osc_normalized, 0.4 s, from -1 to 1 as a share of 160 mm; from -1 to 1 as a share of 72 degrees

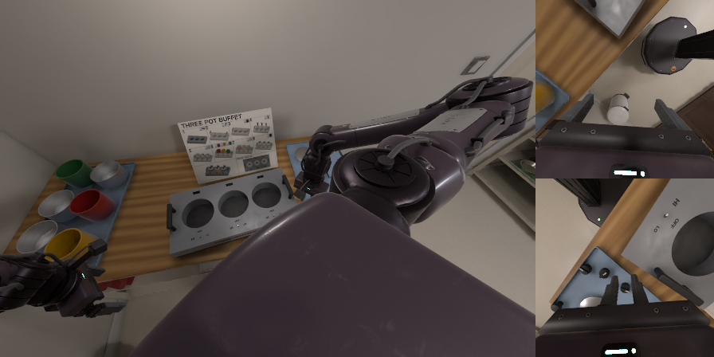R 199 -408 137, -6 4 -100, 99 11 -6, 22. L 435 192 214, 0 -1 -100, -100 -1 0, 110. Base. Head -49 55. Camera 101 -56 761, 37 -43 -82, -76 -65 0

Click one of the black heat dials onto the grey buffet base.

[-0.036, -0.230, -0.132, 0.006, -0.037, 0.468, 0.60, 0.000, 0.000, 0.000, 0.000, 0.000, 0.000, -1.00, 0.000, 0.000, 0.000, 0.000, 0.000]
